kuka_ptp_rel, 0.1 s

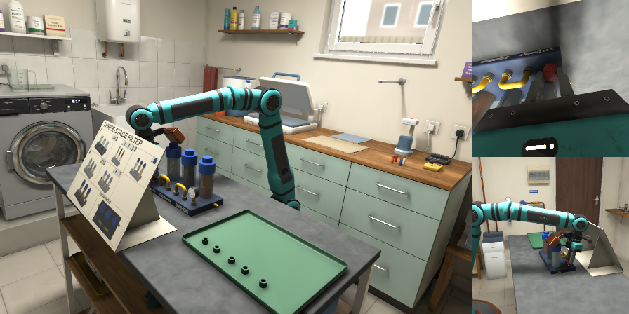R joints -23 14 87 1 91 162, 694 278 925, -20 -7 -98, 65 -76 -8, 27. Base. Camera 528 1410 1378, -13 -94 -31, -99 11 7

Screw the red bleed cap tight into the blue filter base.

PTP_REL {A1 -0.02, A2 -0.06, A3 -0.04, A4 -0.26, A5 0.08, A6 -0.93}
GRIP(38.3)
